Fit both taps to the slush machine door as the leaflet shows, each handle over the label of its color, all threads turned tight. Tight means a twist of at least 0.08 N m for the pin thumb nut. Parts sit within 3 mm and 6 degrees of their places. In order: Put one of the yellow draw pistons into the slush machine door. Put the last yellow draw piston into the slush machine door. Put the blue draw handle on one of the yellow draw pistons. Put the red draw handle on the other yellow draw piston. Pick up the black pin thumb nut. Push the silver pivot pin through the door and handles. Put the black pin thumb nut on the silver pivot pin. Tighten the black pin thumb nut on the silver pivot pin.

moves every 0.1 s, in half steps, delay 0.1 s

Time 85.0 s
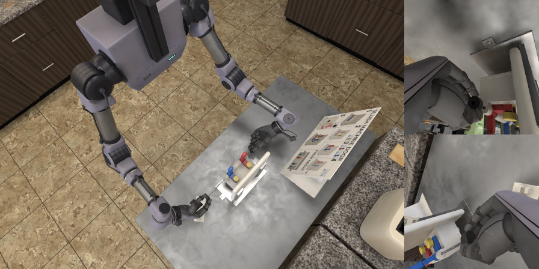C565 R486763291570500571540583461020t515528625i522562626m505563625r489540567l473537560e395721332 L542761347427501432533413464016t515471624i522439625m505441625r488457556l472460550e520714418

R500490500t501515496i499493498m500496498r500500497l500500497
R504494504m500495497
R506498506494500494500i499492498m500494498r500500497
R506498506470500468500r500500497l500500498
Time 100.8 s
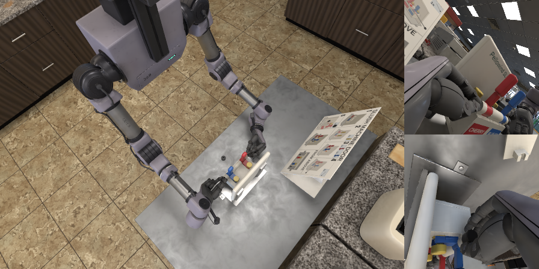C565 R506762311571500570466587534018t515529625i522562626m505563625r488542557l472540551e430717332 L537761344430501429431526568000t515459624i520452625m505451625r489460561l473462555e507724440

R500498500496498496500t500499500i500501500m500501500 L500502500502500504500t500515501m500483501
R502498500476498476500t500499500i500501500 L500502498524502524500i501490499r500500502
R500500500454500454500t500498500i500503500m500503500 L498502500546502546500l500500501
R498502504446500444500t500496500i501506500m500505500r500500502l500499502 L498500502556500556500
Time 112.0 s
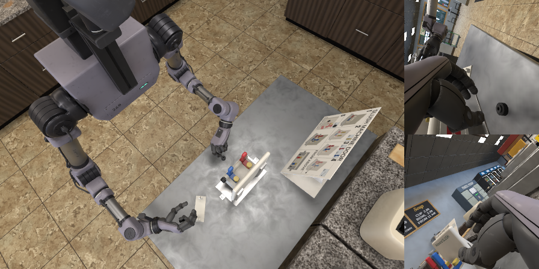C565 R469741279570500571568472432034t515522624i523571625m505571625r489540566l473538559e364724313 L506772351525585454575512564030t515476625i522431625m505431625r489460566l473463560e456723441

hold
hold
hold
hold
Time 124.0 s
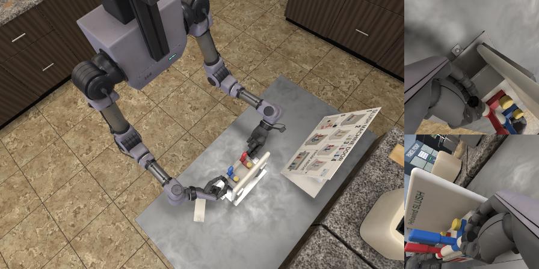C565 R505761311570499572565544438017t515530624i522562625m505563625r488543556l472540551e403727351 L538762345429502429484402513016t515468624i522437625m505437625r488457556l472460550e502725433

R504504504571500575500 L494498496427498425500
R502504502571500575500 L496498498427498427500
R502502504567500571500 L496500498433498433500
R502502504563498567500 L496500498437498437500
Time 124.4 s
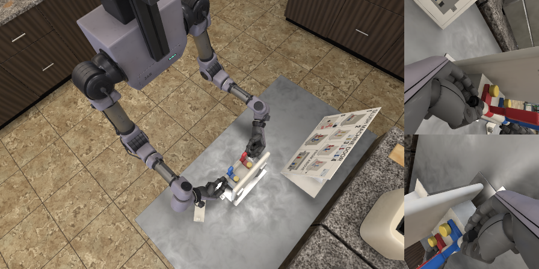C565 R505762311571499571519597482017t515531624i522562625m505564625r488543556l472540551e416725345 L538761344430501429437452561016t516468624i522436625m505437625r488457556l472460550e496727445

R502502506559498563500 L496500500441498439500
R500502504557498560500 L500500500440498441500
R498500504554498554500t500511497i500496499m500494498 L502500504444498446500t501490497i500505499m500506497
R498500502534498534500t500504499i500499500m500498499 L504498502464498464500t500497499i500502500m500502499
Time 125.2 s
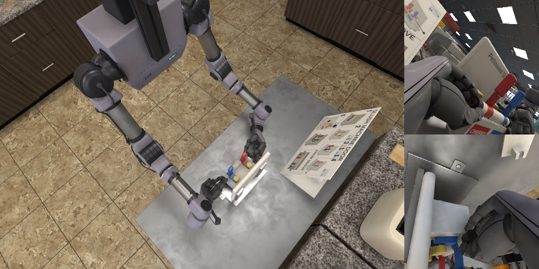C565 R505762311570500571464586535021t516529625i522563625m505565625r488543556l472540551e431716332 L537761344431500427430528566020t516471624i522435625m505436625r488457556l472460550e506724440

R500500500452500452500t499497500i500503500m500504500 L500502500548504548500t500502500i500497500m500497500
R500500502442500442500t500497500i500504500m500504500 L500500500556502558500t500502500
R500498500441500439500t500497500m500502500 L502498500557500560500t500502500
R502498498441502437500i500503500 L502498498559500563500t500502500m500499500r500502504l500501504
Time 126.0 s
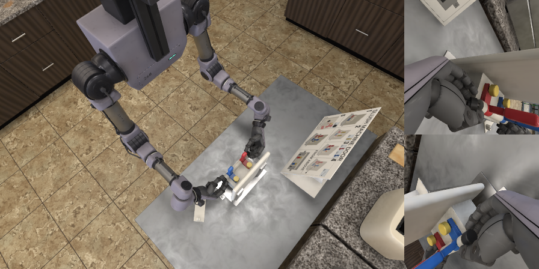C565 R505762311570500572540583462028t515525625i522568625m505568625r488542557l472539552e410726350 L537762344430499429452426548027t516474624i522432625m505432625r488458560l472461554e496727441

R502498500435502431500 L502500500567500569500r500501503l500501503
R500500500439502435500 L500500500563502565500r500501503l500501502
R500500500441502439500t500505500i500498501m500498501r500499507l500498506 L500502500559504561500t499497500i500502500m500503500r500501503l500501502
R500500500441502439500t500506500i500497501m500496501 L500500500559502561500t499495500i500503500m500504500r500500502
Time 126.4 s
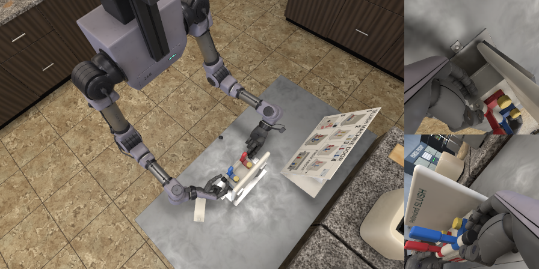C565 R505762312569500572570526433027t515525625i522567625m505567625r488541559l472539554e403726349 L538762344431500428499400501027t516474624i522432625m505432625r489460564l473462558e505723430

R502498498446502444500t500506500i500496500r500499506 L500498500554502556500m500504500l500500501
R502498498466502464500t500501500i499493500m500496501 L498498500534504536500t500496500i500503500m500504500
R502496498488500486500i499493499m500501500 L500498500512504512500t500496500i500503500m500504500
Lt500496500i500503500m500504500
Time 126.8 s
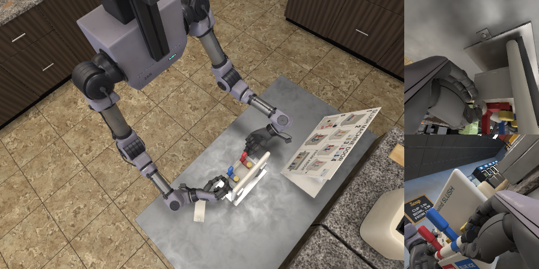C565 R506761311571500571568474432021t515527625i522563626m505563626r489540566l473537559e409724340 L538762344430500428535412466018t515469624i522435625m505436625r489460566l473462559e516716418

Rt501508498i500498499m500497499 L498500500t500496500i500503500m500504500
R500500500t501514496i500496498m500494498r500500498l500500498 L500500500500500500500t500496500i500503500m500504500
Rt502519495i499493498m500491498r500500497 Lt500496500i500503500m500504500
R498500500i499491497m500493497l500500497 Lt500496500i500504500m500505500
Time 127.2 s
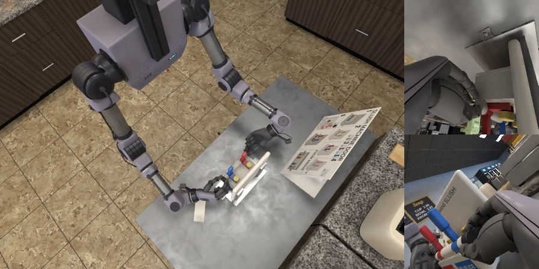C565 R505761311570499571568472432019t515528625i522562626m505562625r489540566l473537559e410724340 L538762344430500429535413465010t515464624i522439625m505441625r489460566l473462559e516716418

R498500498r500500497 Lt500496500m500505500
Rr500500497l500500498 Lt500496500i500504500m500505500
Rm500493497l500500498 Lt500496500i500504500m500504500
Rr500500497l500500498 Li500504500
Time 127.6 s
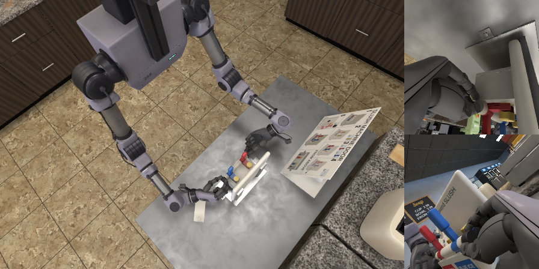C565 R505761311570499571568473432018t515529625i522561626m505562625r489540562l473537556e409724339 L538762344430500429535413465000t515460624i521443625m505447625r489460566l473462559e516716418

Li500504500
Rr500501497l500501498 Lt500499500
Lt501495498i500501499m500502499
Li500500499r500500497l500500498
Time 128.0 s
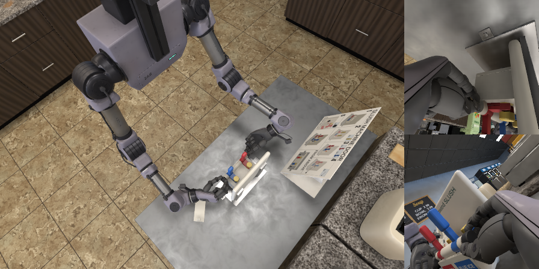C565 R505761311570499571568473432018t515529625i522561626m505562625r488541558l473538554e409724339 L538762344430500429535413465000t515459625i521447625m505449625r489460566l473462559e516716418

Rr500501498l500501498
L502500512t500498499i500499500m500500499l500500498
L508500534t500507500i501494500m500493500r500500501l500500501
L513500560t500515501i501488501m500487501r500500502
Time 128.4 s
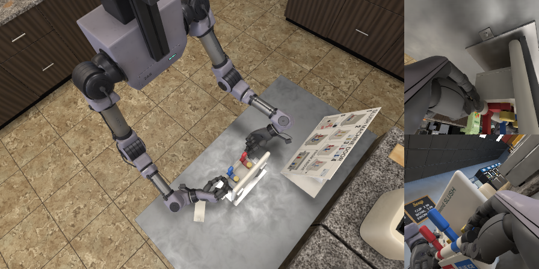C565 R505761311570500571568473433018t515529625i522561625m505562625r488542556l473539552e409724339 L538762345430500429535413465000t515457624i521445625m505449625r489460563l473462558e516716419

Rr500501500l500501499 L519500584t500518501i501486501m500483501r500500503l500500502
L521500592
L521500584500500502500
R500500500 L515500564
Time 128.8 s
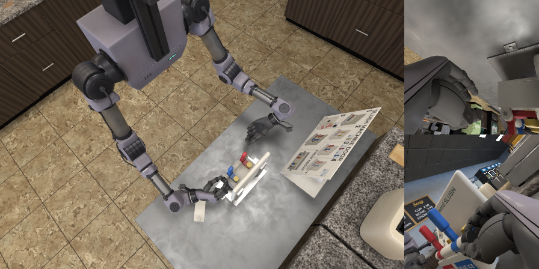C565 R505761311570500571569473433018t515529625i522561625m505562625r488543556l472540551e409724339 L542762361430501429535413465026t515473625i522432626m505433626r489460566l473462559e517719433

L512500542
L506500526
hold
L500502502
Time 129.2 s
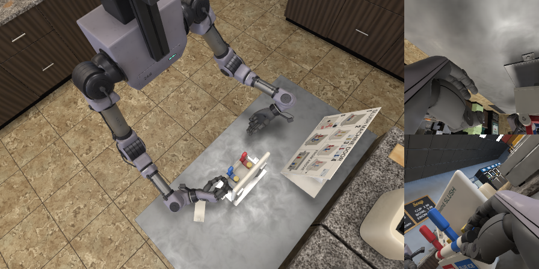C565 R505761311570500571568473432018t515529625i522561625m505562625r488543556l472540550e409724339 L544762372430500429536413465030t515476625i522430626m505431626r489460566l473462559e520719442

hold
hold
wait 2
L498500498
hold
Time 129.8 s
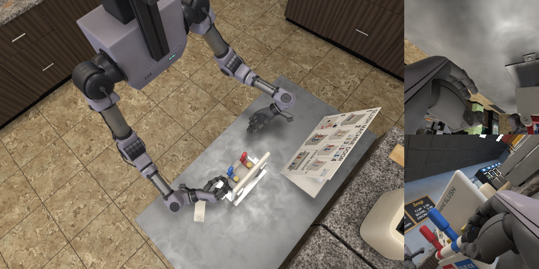C565 R505761311570500571568473432018t515529625i522561625m505562625r488543556l472540550e409724339 L544762372430500429536413465030t515476625i522430626m505431626r489460566l473462559e519719442

hold
hold
Rt501508498i500496499m500496499 L502496502496504492500
Rt500499500i500499500m500499500 L504490502490508484500
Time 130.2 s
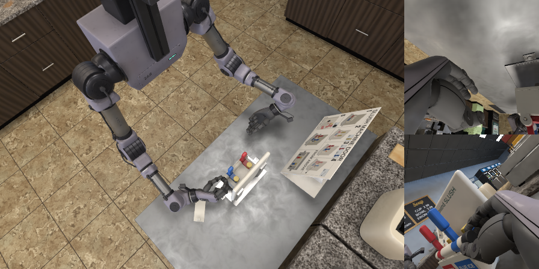C565 R505761311570499571568473432018t515529625i522561625m505562625r488543556l472540550e409724339 L544762372430500429535413465030t515476625i522430626m505431626r489460566l473462559e519719442

Ri500501500m500501500 L508486504486514476500
R500500500498500500500 L510484504482518468500
Rt500500499i500501500m500502500 L510480504476524458500
R498500498t500499500i500502500 L508480504474528452500
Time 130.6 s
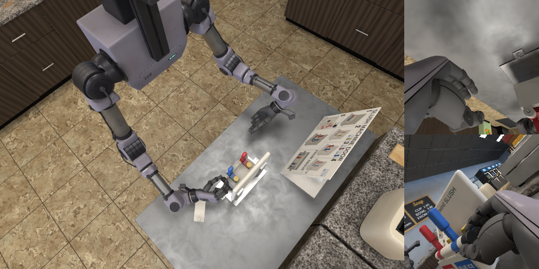C565 R505761311570500571568472433021t514527625i522563626m505563625r488543556l472540550e409724339 L546759373422508437511404474030t515476625i522430626m505431626r489460566l473462559e518720444

R486500486t500496500i501505500m500505500 L506480504476530450500
R474500474t501494500i501508500m500508500r500498505l500499504 L506480502476532448500
R470500470t501496500m500507500r500499505l501498506 L504480502476534448500
R476498476r500499505l501498507 L504482502478532448500
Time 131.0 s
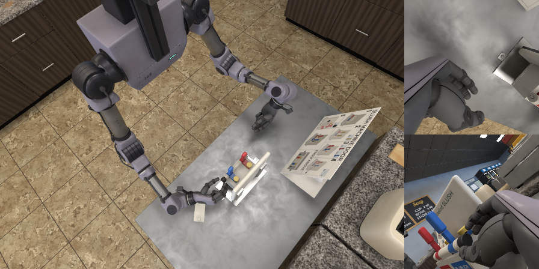C565 R501761307570500571568472433033t515522625i523570626m505570625r488541559l473539554e407723336 L547755375417533456464407497030t515476625i522430626m505431626r489460566l473462559e512722447

R484482490502500500500r500499505 L504482504482532448500
R490464502r500499505l500500503 L502480504484534446500
R492452508t500501500r500499504l500500502 L502480504488532446500
R492442508 L502478504490532444500
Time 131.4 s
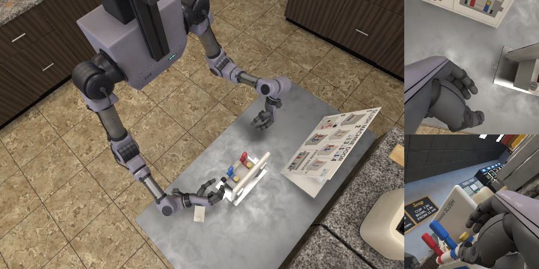C565 R498754306570500571569473433035t515522625i523571626m505572626r489540565l473538559e400724339 L549752376427562470432430521030t515476625i522430626m505431626r489460566l473462559e504725446

R492436508 L500480502494532446500
R490430510 L500482504498528450500
R490424510 L500482504502524454500
R490422510 L500484504504520460500
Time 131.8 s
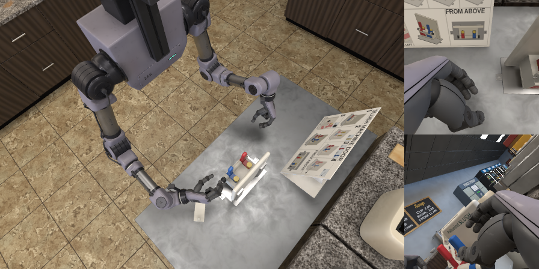C565 R496741308570500571569473433034t515522625i523571626m505572626r489540566l473538559e392724342 L550749378448583480418457537030t515476625i522430626m505431626r489460566l473462559e495727443

R490420510 L500486502504516466500
R490426510 L500488504504512474500
R492442508 L500490504504508480500
R496460506 L502492502504506486500
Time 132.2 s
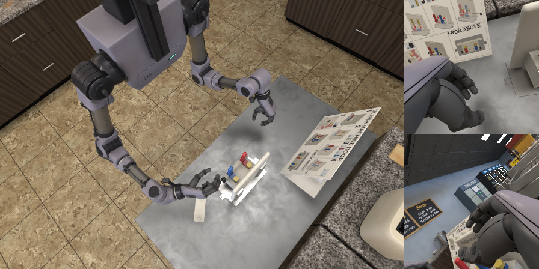C565 R494725310570500571569473433034t515522625i523571626m505572626r489540566l473538559e383723344 L551746379467594488414476545030t515476625i522430626m505431626r489460566l473462559e485728437

R498482504
R500494502
hold
hold
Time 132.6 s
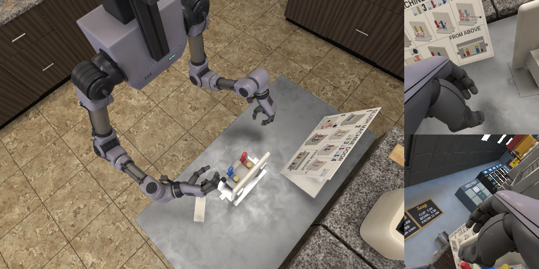C565 R494721310570500571568473432034t515522625i523571626m505572626r489540566l473538559e381722344 L551745379471595490414479547030t515476625i522430626m505431626r489460566l473462559e482727435

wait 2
B499497500
B494489500
B487479500
R494502498 B481469499
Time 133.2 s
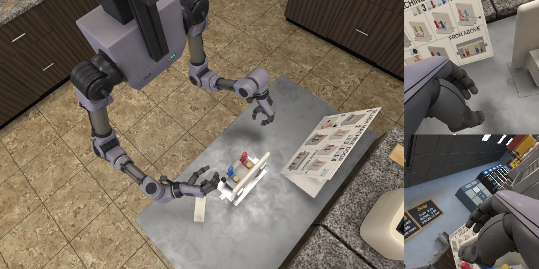C565 R491721309570499571568472432034t515522625i523571626m505572626r489540566l473538559e376722342 L549745378471595490414479547030t515476625i522430626m505431626r489460566l473462559e477727434

B475460499
B471453499
B469448499
B468447499
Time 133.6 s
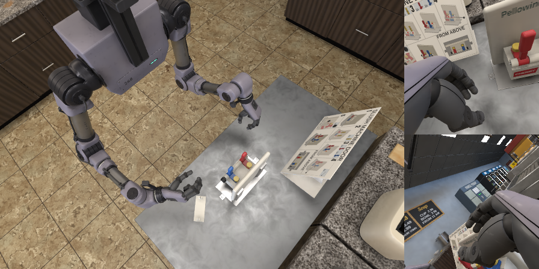C565 R473721305570500571568472432034t515522625i523571626m505572626r489540566l473538559e360722338 L530745374471595490414479547030t515476625i522430626m505431626r489460566l473462559e461727430

B467447499
B468449499
B472453499
B476459500
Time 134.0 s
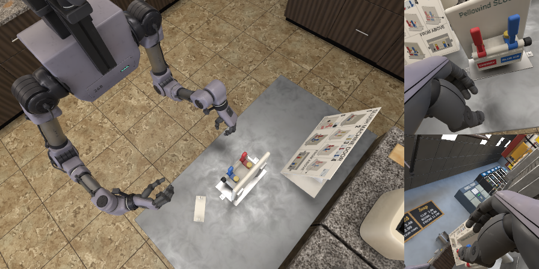C565 R445721298571500571568473432034t515522625i523571626m505572626r489540566l473538559e333722332 L503745367471595490414479547030t515476625i522430626m505431626r489460566l473462559e435727423

B481469500
L504498502 B487479500
B493489499
hold
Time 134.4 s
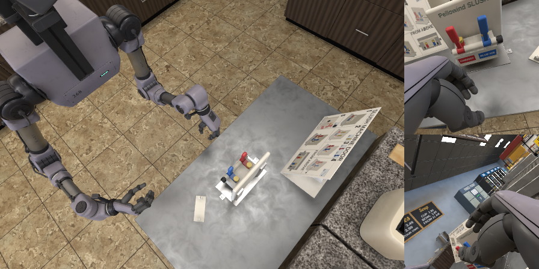C565 R429721294571500571568473432034t515522625i523571626m505572626r489540566l473538559e316722328 L486745363471595490414479547030t515476625i522430626m505431626r489460566l473462559e418727419

hold
hold
hold
hold
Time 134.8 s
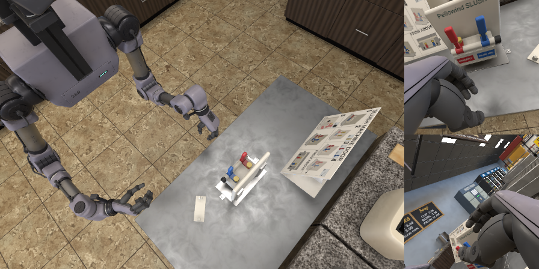C565 R428721294571500571568472432034t515522625i523571626m505572626r489540566l473538559e316722328 L486745362471595490415479547030t515476625i522430626m505431626r489460566l473462559e417727419

hold
hold
R500504500 L500504500
R500516500e500516500 L500516500e500516500
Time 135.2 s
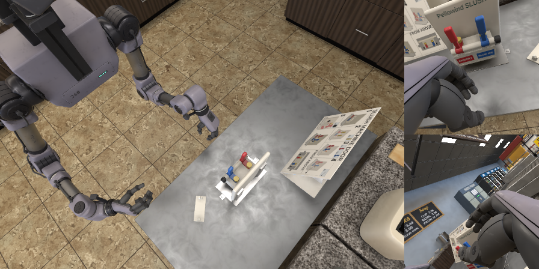C565 R428721294571500571568472432034t515522625i523571626m505572626r489540566l473538559e316722328 L486745362471595490415479547030t515476625i522430626m505431626r489460566l473462559e417727419

R500530500e500532500 L500530500e500532500
R500542500e500542500 L500542500e500542500
R500550500e502542502 L500550500e498542504
R500550500e502542502 L500550500e496542504
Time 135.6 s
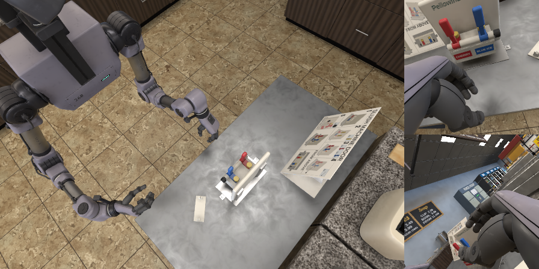C565 R428731294571500571568473432034t515522625i523571626m505572626r489540566l473538559e316730328 L486754362471595490415479547030t515476625i522430626m505431626r489460566l473462559e417735419

R500542500e500540500 L500542500e498540502
R500538500e500540500 L500538500e500540500
R500538500e498540500 L500538500e500540500
R500542500e500542500 L500542500e500542500
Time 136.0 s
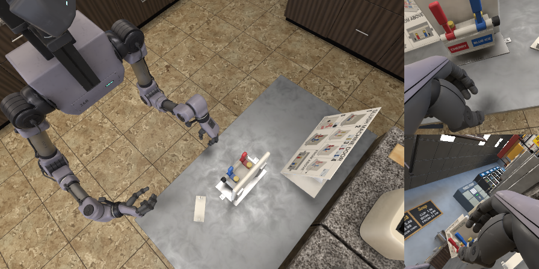C565 R428739294571500571568472432034t515522625i523571626m505572626r489540566l473538559e316737328 L486762362471595490415479547030t515476625i522430626m505431626r489460566l473462559e417742420

R500540500e500540500 L500540500e500540500
R500540500e500540500 L500540500e500540500
R500538500e500540500 L500540500e500540500
R500534500e498540500 L500534500e502540498
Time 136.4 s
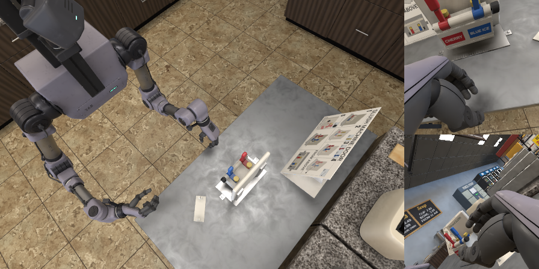C565 R428748294571500571568472432034t515522625i523571626m505572626r489540566l473538559e316746328 L486772362471595490415479547030t515476625i522430626m505431626r489460566l473462559e417751420

R500520500e496532498 L500520500e504534494
hold
hold
L500500500
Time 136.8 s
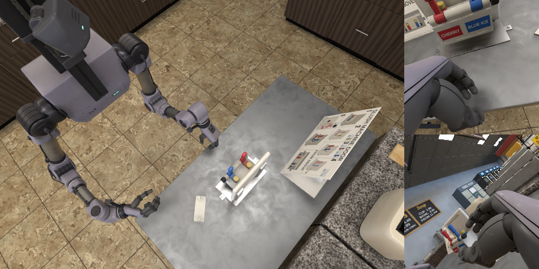C565 R428751294571500571568472432034t515522625i523571626m505572626r489540566l473538559e316752328 L486775362471595490415479547030t515476625i522430626m505431626r489460566l473462559e417758419

hold
hold
L502502502498504494500
L502504506496510488500
L502508510494516480500t500504500i500497500m500496500
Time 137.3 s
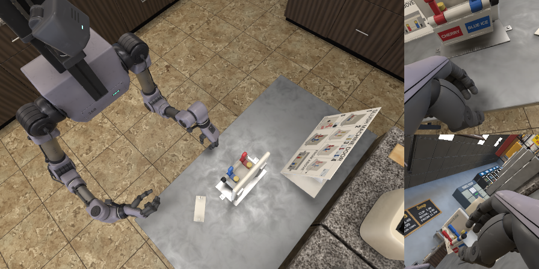C565 R428751294571500571568472432034t515522625i523571626m505572626r489540566l473538559e316752328 L486775362473596490415481549030t515476625i522430626m505431626r489460566l473462559e417758419

L502510510492520472500t500507500i501493500m500493500
L502510510490524466500t500510500i501490500m500490500
L502510510490526464500t500511500i501489500m500489500
L502510512490526466500t500509499i501492499m500491499
